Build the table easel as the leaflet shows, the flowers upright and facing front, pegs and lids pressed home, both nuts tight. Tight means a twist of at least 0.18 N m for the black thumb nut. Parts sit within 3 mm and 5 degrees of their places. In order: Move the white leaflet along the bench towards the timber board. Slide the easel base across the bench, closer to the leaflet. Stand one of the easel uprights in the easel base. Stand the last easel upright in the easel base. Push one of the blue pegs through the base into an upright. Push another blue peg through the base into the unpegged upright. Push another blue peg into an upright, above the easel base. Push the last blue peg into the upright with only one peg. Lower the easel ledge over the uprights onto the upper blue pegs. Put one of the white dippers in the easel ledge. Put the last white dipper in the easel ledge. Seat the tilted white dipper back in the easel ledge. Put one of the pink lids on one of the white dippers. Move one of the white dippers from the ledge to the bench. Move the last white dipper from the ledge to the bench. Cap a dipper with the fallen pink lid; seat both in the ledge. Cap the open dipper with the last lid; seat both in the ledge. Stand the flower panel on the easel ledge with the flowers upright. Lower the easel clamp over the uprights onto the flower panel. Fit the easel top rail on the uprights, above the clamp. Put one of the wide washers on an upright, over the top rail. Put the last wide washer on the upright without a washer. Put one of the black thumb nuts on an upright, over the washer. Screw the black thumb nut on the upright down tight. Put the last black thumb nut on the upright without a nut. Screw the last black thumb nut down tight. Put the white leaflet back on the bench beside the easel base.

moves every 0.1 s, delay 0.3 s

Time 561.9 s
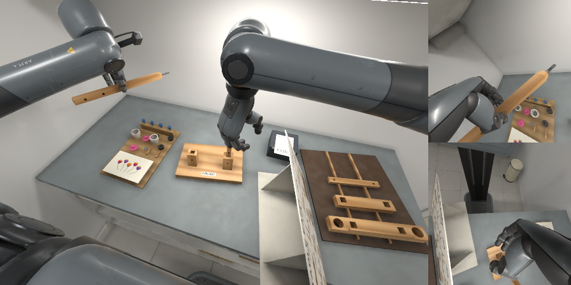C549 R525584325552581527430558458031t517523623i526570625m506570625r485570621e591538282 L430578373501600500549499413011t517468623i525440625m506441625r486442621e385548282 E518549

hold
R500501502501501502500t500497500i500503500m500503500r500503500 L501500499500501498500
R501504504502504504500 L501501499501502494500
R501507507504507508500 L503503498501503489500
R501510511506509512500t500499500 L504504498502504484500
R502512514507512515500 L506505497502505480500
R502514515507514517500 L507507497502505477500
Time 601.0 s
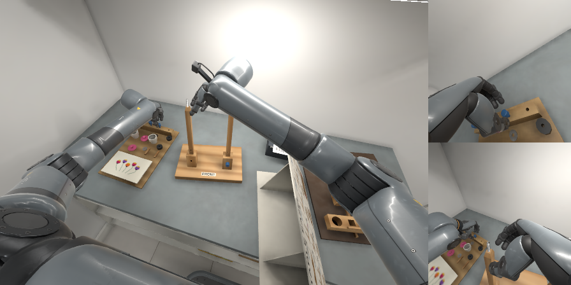C549 R486597372442581491509517598037t517520624i526573625m506573624r485573621e570576285 L435650411500600499492499400029t517476623i526430625m506430625r487460566e413590299 E517549

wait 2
L500500500
Lt500498500i500504500m500503500
Lt500495500i499506500m500505500
Lm500505500
Lt500496500i499506500m500505500
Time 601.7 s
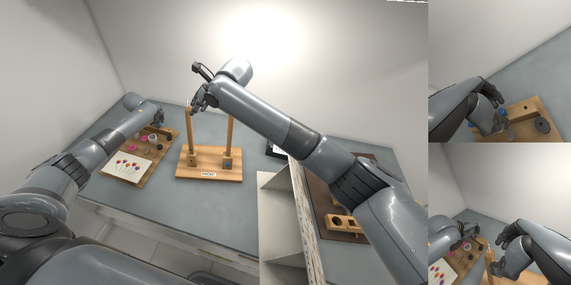C549 R486597372442581491509517598037t517520624i526573625m506573624r485573621e570576285 L436653411500600499492499400029t517476623i526430625m506430625r487460566e415591300 E517549

Lt500497500i499506500m500505500
Lt500497500i499506500m500505500
Lt500496500i499506500m500505500
Lt500496500i499506500m500505500
Lt500496500i499507499m500505500
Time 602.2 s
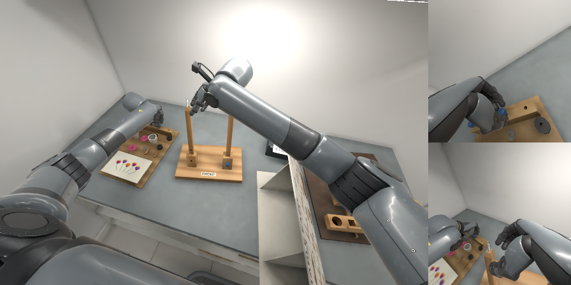C549 R486597372442581491509517598037t517520624i526573625m506573624r485573621e570576285 L436653411500600499492499400016t517470623i525439625m506437625r487460566e415591300 E517549

Lt500499500i500503499m500501500
Lt501489496i500506497m500504497r500500499
Lt502479492i499510495m500508495r500500497
Lt503473489i499513494m500511494
Lt503475490r500500497
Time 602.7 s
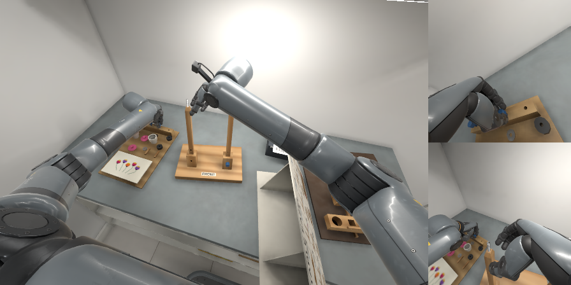C549 R486597372442581491509517598037t517520624i526573625m506573624r485573621e570576285 L436653411500600499492499400008t517469624i524445625m506443625r487460566e415591300 E517549

Li499513495m500512494r500500497
Lr500500497
Lr500500497
hold
Lr500499497
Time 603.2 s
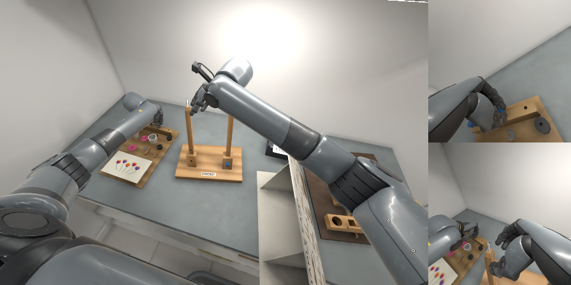C549 R486597372442581491509517598037t517520624i526573625m506573624r485573621e570576285 L436653411500600499492499400005t517466623i524445624m506443624r487460562e415591300 E517549

L499499499
hold
Lr500499499
hold
hold
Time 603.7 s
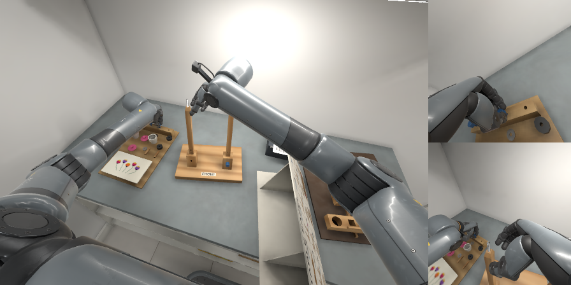C549 R486597372442581491509517598037t517520624i526573625m506573624r485573621e570576285 L436653410500600499492499400005t517466623i524446625m506443624r487459558e414591300 E517549

R499502499 L500497499r500499499
R497505497 L500494499
R494508496500499500500 L500488500
R492511495 L500483499
R492513496 L501478497500502503500
R492513496 L503477493501504507500
R493509497 L505481488503507511500
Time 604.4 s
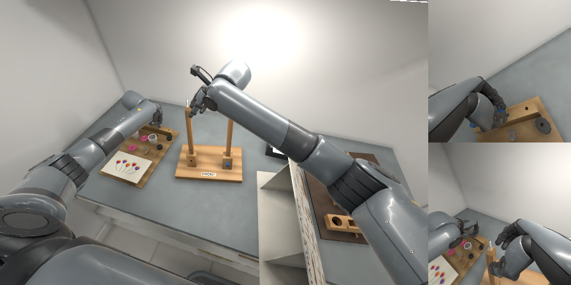C549 R484599371442581490508518598037t517520624i526573625m506573624r485573621e570577285 L435650410500600499492499400005t517466623i524446625m506443624r486457556e413590299 E517549

R495505498t500504500i500497500m500498500r500497500 L506486483504509515500
R498503499t500506500i499494500m500496500r501494500 L508491479505511518500e483494488
Rt500506500m500496500 L509495476506513519500
Rt500505500i499494500m500496500r501494500 L510499472506513520500
Rt500505500i499494500m500496500r501494500 L510501468506513520500
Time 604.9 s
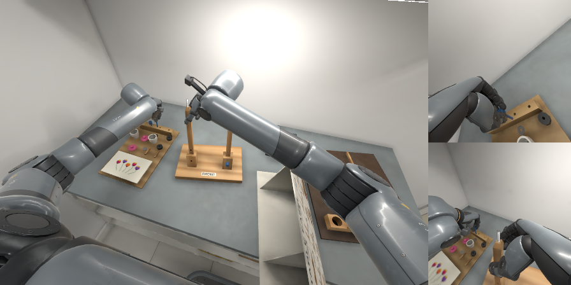C549 R480605370442581490508517598036t517521624i526573625m506573624r485573621e568580284 L437639406484599505482502402005t517466623i524446625m506443624r486457556e407587296 E517549

Rt500504500i499494500m500496501r501494500 L512504463507515519500
Rt500505500i499494500m500496501r501494500 L513507459507516517500
Rt500505500i499494500m500495500r501494500 L514509455508516516500
Rt500500499i500499499m500494499r501494500 L517511452508517516500
Rt500500499m500494499r501494499 L519513450508518515500
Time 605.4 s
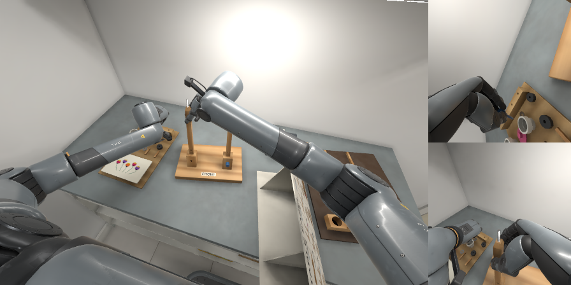C549 R480606370442581490508518598019t517529624i525563625m506566625r486563621e567580284 L441638390453585525456503410005t517466623i524446625m506443624r486457556e397586286 E517549

R500500500t501511497i499491497m500498499 L521513450508518514500e489498478
Rt503530490i498481494m500494497r500498500 L522512451508519514500e491497481
R500501499t506544478i498473489m500489495 L524511453508520513500e493498483
R500502499t507547473i497470485m500486493 L524509458507520512500
R500504499i497468484m500485492 L524508463507520512500
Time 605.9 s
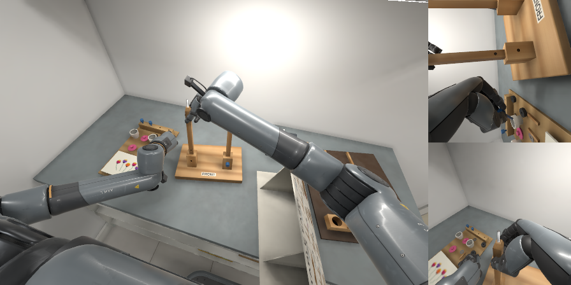C549 R480606370442581490508517598015t517530623i525561625m506561625r487554621e567580284 L450643364445563554429500429005t517466623i524446625m506443624r486457556e390585272 E517549

Rt508544474 L524507469506521512500
R500505499m500484493 L523506474506521512500
L520505481506521512500
L517505487505521512500
L514505492505521512500
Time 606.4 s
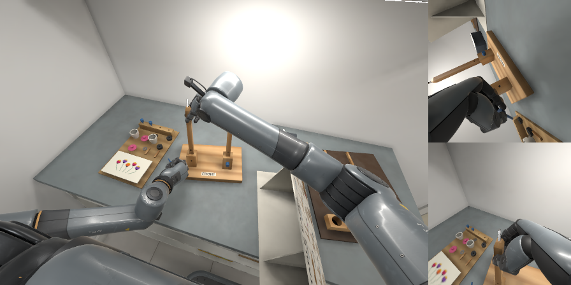C549 R480606370442581491508517598011t516534623i525561626m506562624r487554621e567580284 L464647343459542581409489460005t517466623i524446625m506443624r486457556e387584265 E517549

L512506496505520512500
L509507499504520513500
L506507503504519513500
L504507505504516510500e500489514
L503505507503512508500e501492512
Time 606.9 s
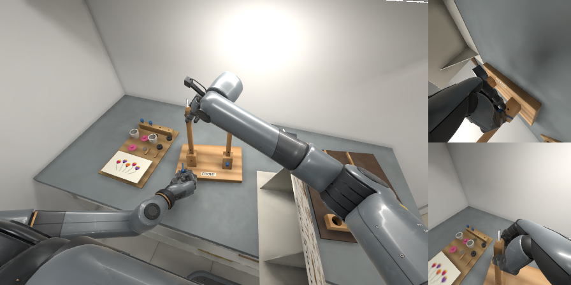C549 R480606370442581491508517598011t516534623i525561626m506562625r487554621e567580284 L474649336487525596405469495005t517466623i524446625m506443624r486457556e386581268 E517549

L501503507501507505500
L500502505500503502500
L500501503
hold
hold
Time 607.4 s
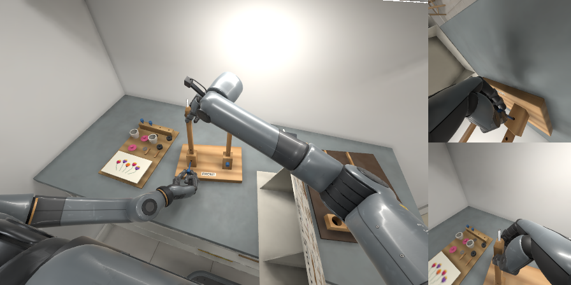C549 R480606370442581491508517598011t516534623i525561626m506562625r487554621e567580284 L477652338509518598413453517005t517466623i524446625m506443624r486457556e386577273 E517549

R501506499 L500501500500501500500
L499502501501502499500
R500507499t509543474m500484492 L499501502501502499500
L500501503
hold
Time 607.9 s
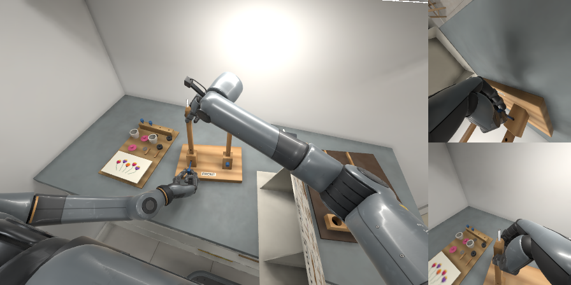C549 R480606370442581491508517598011t516534623i525561626m506562625r487554621e568580284 L477652339510518598414452518005t517466623i524446625m506443624r486457556e386577274 E517549

hold
hold
L500500501
L500500502
L500501504
L500501505
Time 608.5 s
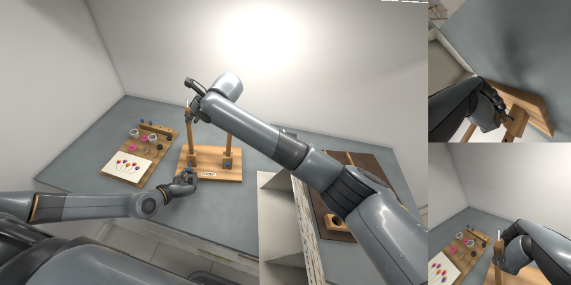C549 R480606370441581491508517598011t516534623i525561626m506562624r487554621e568580284 L477652340512517598414453519005t517466623i524446625m506443624r486457556e386577274 E517549

L501501505
L501501507
L500501508500501500500
L500500508
R500507500 L500500508
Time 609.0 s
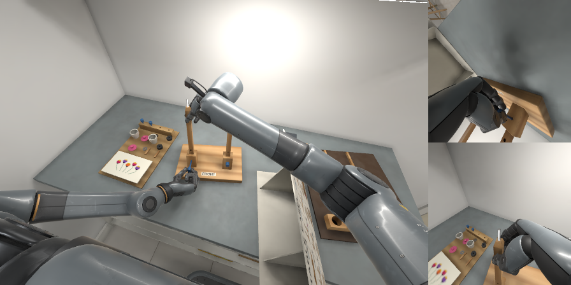C549 R480606370441581491508516598011t516535623i525562626m506562624r487554621e568580284 L477653341512517598414453519004t517465623i524446625m506443624r486457556e387577275 E517549

hold
hold
hold
R500508499 L500500507t506466483i498519491m500518490
L501501510t507458476i498523488m500522487
R500509500t509543475i497467483 L501501513499500500500t507458475i498524487m500522486
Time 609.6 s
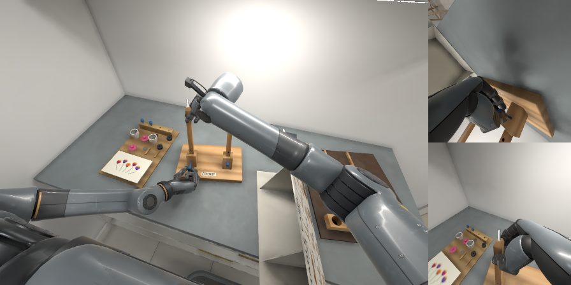C549 R480606370441581491508516598011t516535623i525562626m506562624r487554621e568580284 L477653343513517598414453520004t517465623i524446625m506443624r486457556e387577276 E517549

R500510500 L500501514m500523486
L500501515499499500500
L501501516
L500501516
L500502516499500500500
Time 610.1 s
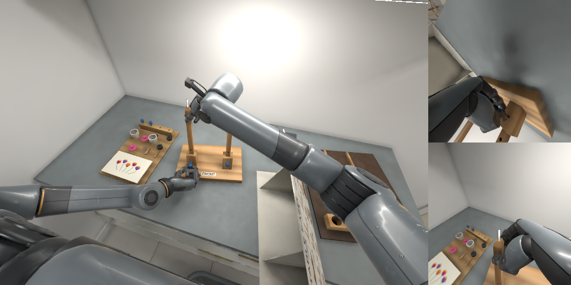C549 R480606370441581492508516598011t517534623i525562626m506562624r487554621e567581284 L478653346513519597414453521003t517464622i524446624m506443624r486457556e388578277 E517549

L500502515
L500501514
L500501513
L500501512
L500501513
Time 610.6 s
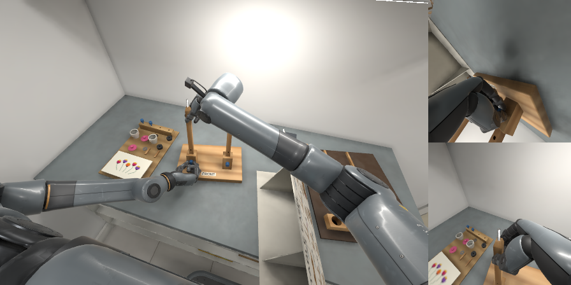C549 R480606370441580492508516598011t517534623i525562626m506562624r487554621e568581284 L478654352513520597414454521003t517464622i524446624m506443624r486457556e389579279 E517549

Lm500522487
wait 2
L500501511t503477491i499513495m500512495
L499500509t500501500i500501500m500501500
L499500506i500499500m500499500
L500499503t500501500i500499500m500498500
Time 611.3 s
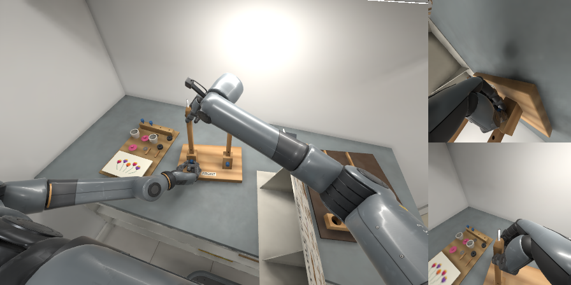C549 R480606371441581492508516598011t517535623i525562626m506562624r487554621e568581285 L478654353514520597414454522003t517464622i524446624m506443624r486457556e390579280 E517549

L500499502t500501500i500498500m500498500
Lt500502500i500498500m500498500
Lt500509500i501489499m500492499r500501504
Lt500512501i501485499m500489500r500502506
Lt499513501m500493500r500502507
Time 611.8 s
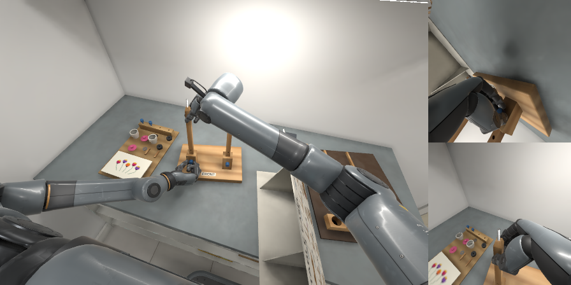C549 R480606370441580491508516598011t517534623i525561626m506562624r487554621e568581284 L478654352513520597414454521009t517467623i524443625m506440625r486457556e389579279 E517549

Lt499510501i500496500r500501506
Lt499507501r500500504
Lt500498500m500501500
Lt500495500r500500501
Lt500494500r500500501
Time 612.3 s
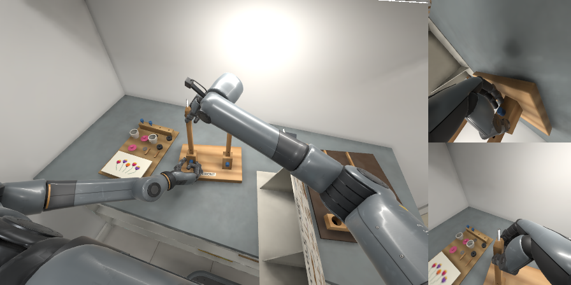C549 R480606370441580491508516598011t517534623i525561626m506562624r487554621e568581284 L478654352513520597414454521034t517481623i526429624m506430624r487460565e389579279 E517549

hold
Rt508542476i497466483m500484492
hold
L500501501
hold
Lt501499500
L500501501
hold
R500509499 L500501500
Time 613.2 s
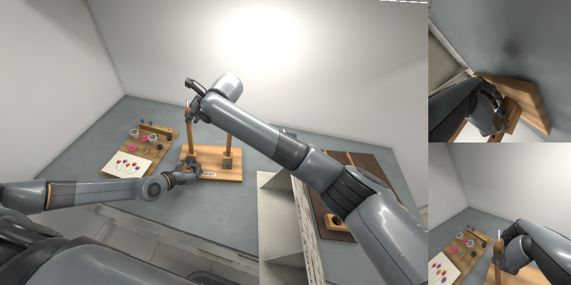C549 R480606370441580491508516598011t517534623i525561626m506562624r487554621e568581284 L478654352513520597414454521028t517476624i526430624m506431624r487460567e389579279 E517549

L499500497
R500508499 L499499492501499500500
R500507499 L499497487
R500506500 L501495485503497500500
R500504500 L502493487506493500500
L503490490505490501500
L503487495503489503500
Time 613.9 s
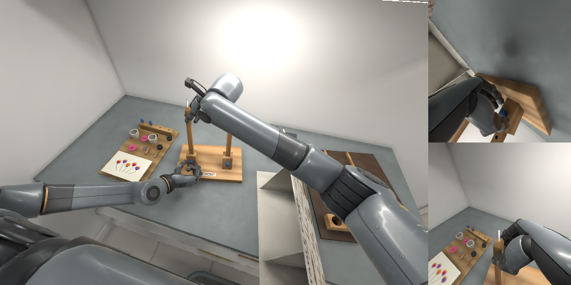C549 R480606370441580491508516598011t517534623i525561626m506562624r487554621e568581284 L478653348512519597414453520028t517475624i526430624m506431624r487460567e388579277 E517549

R501503500 L503485499499492504500
L502484500495496505500
L500484501493502504500
L498484502494507500500
R500503499 L497485503497509497500
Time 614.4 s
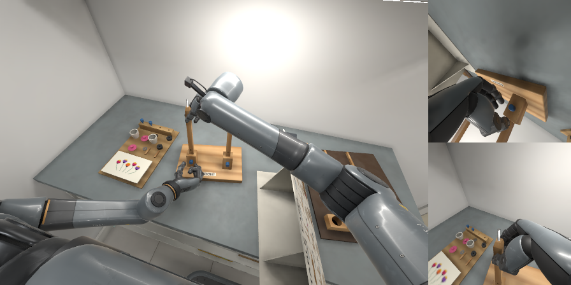C549 R480606370442581491508517598011t517534623i525561626m506562624r487554621e567580284 L478647344496514599414449504028t517475624i526430624m506431624r487460567e389582273 E517549

L497489502500509495500
L497493501501508495500
L498497500501505497500
L499499500501502498500
hold
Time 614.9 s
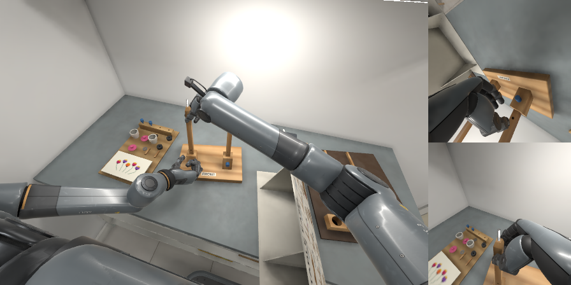C549 R480606370442581491508517598011t517534623i525561626m506562624r487554621e568580284 L478639345507521597415451517028t517475624i526430624m506431624r487460567e385571274 E517549

hold
hold
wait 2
L501499500
hold
hold
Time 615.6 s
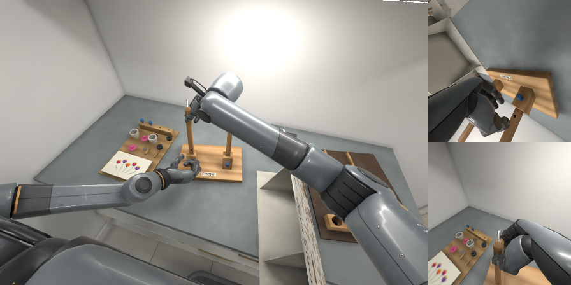C549 R480606370442581491508517598011t517534623i525561626m506562624r487554621e568580284 L478638345512520597414453520028t517475624i526430624m506431624r487460567e383570272 E517549

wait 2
L502501499
L505501498499501501500e501510494
L507501498e501520484
L505500498e502525477
Le503526473
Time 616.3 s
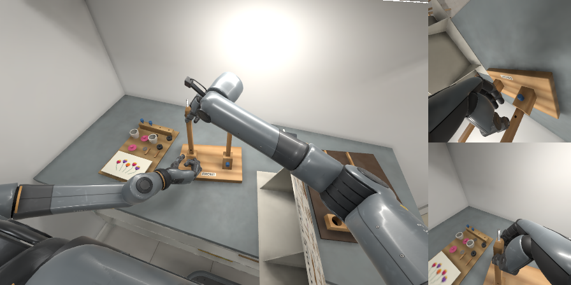C549 R480606370442581491508517598011t517534623i525561626m506562624r487554621e568580284 L478638344513520597414453521028t517475624i526430624m506431624r487460567e384570272 E517549

L498500500e504524471
L495499502e505520471
L494499502501500499500e504515476
L495500501e503509485
Le501504493
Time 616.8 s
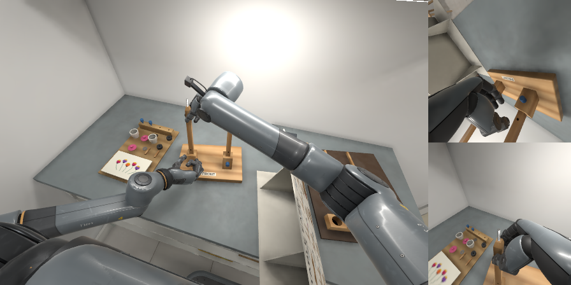C549 R480606370442581491508517598011t517534623i525561626m506562624r487554621e568580284 L479638344513521597414453522028t517475624i526430624m506431624r487460567e385582260 E517549

hold
hold
L497499502499498499500t499501500m500499500
L493499506497495497500
L488498511495491494500
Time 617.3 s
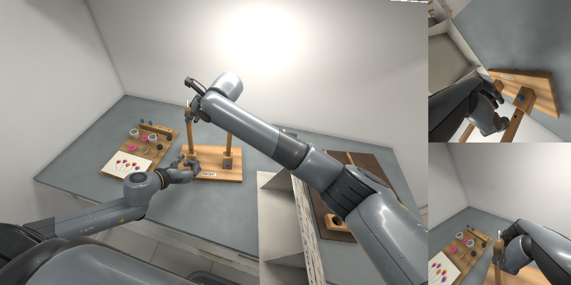C549 R480606370442581491508517598011t517534623i525561626m506562624r487554621e568580284 L478637344513520597414454521028t517475624i526430624m506431624r487460567e386587253 E517549

Rt508542477i497466482 L482497517493488492500t500501500
L477496521490485490500
L475496525489483488500
L474496527489482488500
L473496529489482488500
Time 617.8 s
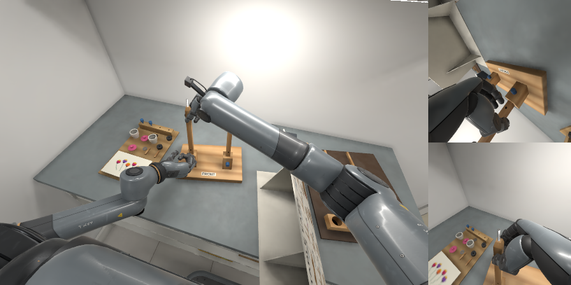C549 R480606370442581491508517598011t517534623i525561626m506562624r487554621e568580284 L471637350501529596407464512029t517476624i526430624m506430624r487460567e386586253 E517549

L473497530489482487500
L473499531489482487500
L474498532490483487500
L474499532490483487500
L475499531490482487500
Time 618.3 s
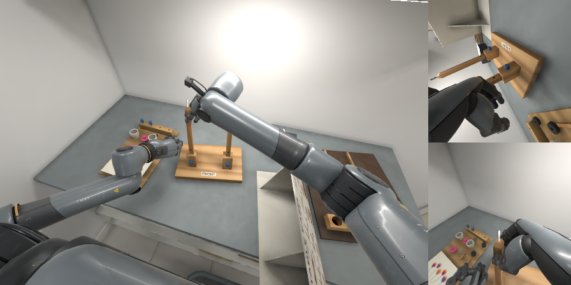C549 R480606370442581491508517598011t517534623i525561626m506562624r487554621e568580284 L455636365480551584402487484030t517477624i526430624m506430624r487460567e385583258 E517549

L476499531491482487500
L477500530491482487500
L478501528491483486500
L480501526491482486500
L481500525491482487500
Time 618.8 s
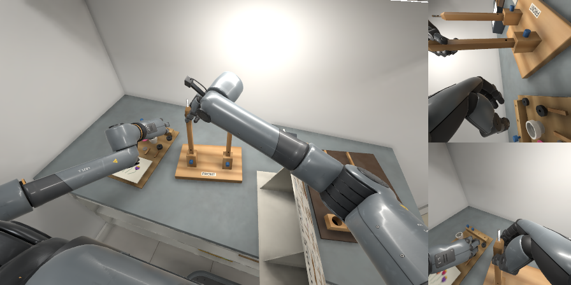C549 R480606370442581491508517598011t517534623i525561626m506562624r487554621e568580284 L441637382471572563412505453030t517477624i526430624m506430624r487460567e386581268 E517549

L482501523491482487500
L483501522491482488500
L484502520491481488500
L485502519492481488500
L486502518492481488500
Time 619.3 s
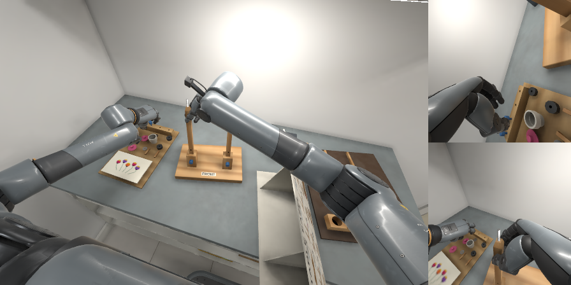C549 R480606370442581491508517598011t517534623i525561626m506562624r487554621e568580284 L431638395474589538435514425030t517477624i526430624m506430624r487460567e390581278 E517549

L487501518491481488500
L487502518491481489500
L487503517491481489500
L488503515492482490500
L490502513494485492500
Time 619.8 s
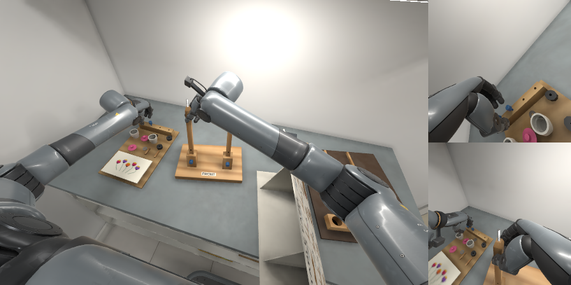C549 R480606370442581491508517598011t517534623i525561626m506562624r487554621e568580284 L423640405487598514470510405030t517477624i526430624m506430624r487460567e398584288 E517549

L494502509496490495500
L497501506497494497500
L498500503499497499500
L499500501500499500500
hold
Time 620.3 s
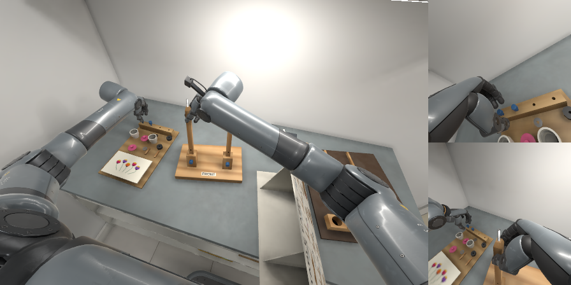C549 R480606370442581491508517598011t517534623i525561626m506562624r487554621e568580284 L419641411500600500497500400030t517477624i526430624m506430624r487460567e407585298 E517549

hold
L502502501
L504505502
L507509505
L510512507
L510515507
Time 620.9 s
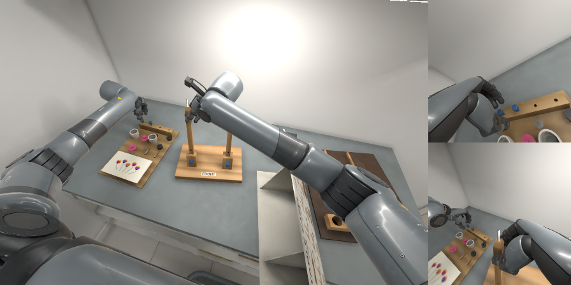C549 R480606370442581491508517598011t517534623i525561626m506562624r487554621e568580284 L419641412500600499499499400030t517477624i526430624m506430624r487460567e408584299 E517549

L508517505
L505515503
L502512501
L501509500
L500505500
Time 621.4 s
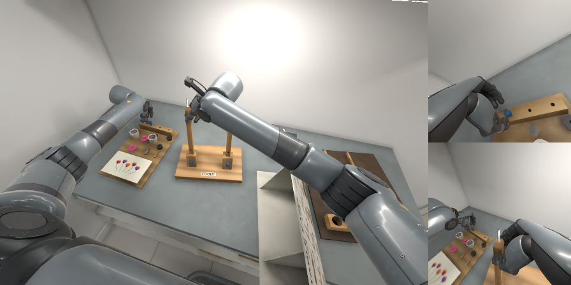C549 R480606370442581491508517598011t517534623i525561626m506562624r487554621e567580284 L423649415500600499498499400030t517477624i526430624m506430624r487460567e414587302 E517549

L500502500
hold
hold
hold
Lt500494500i500504500m500505500
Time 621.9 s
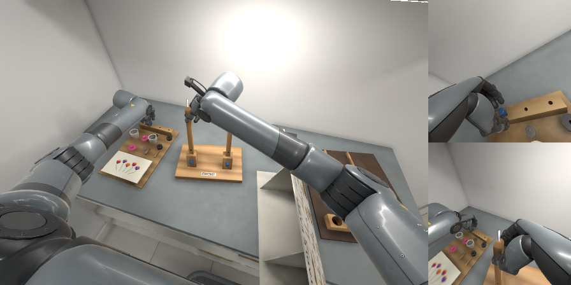C549 R480606370442581491508517598011t517534623i525561626m506562624r487554621e568580284 L424653415500600499498499400030t517477624i526430624m506430624r487460567e416588303 E517549

Rt508542477i497465481
Lt500494500m500505500
Lt500495500i500504500m500505500
Lt500495500m500505500
Lt500495500i500504500m500505500
Lt500495500i500504500m500505500
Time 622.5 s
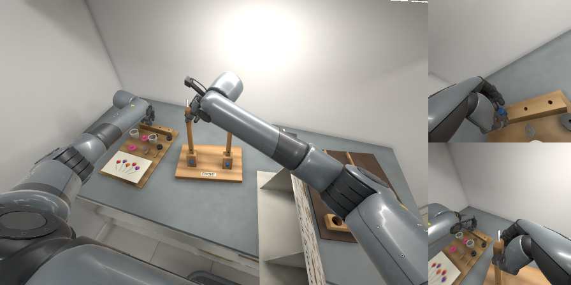C549 R480606370442581491508517598011t517534623i525561626m506562624r487554621e568580284 L424653415500600499499499400019t517471624i525434624m506435625r487460567e416588303 E517549

Lt500495500i500504500m500505500
Lt500500499i500504500m500500499
Lt501494498i500501500m500503499
Lt502484495i500505498m500507497r500500498
Lt503476491i499509496m500511495r500500497
